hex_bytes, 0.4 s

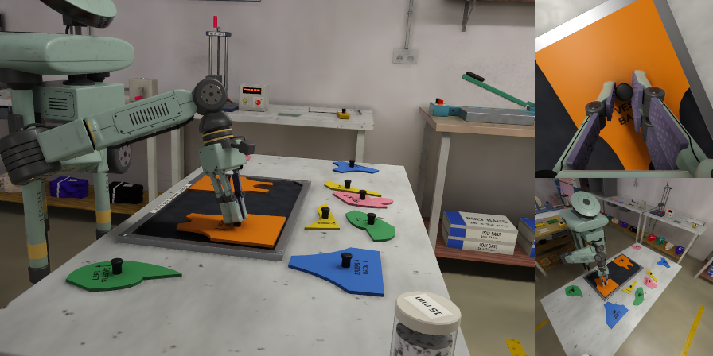R -51 335 944, 27 94 -21, -61 0 -80, 18. Base. Camera 387, 1 26 96, 100 -4 0

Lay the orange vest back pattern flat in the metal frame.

7EE80283D800800800DEA800800800
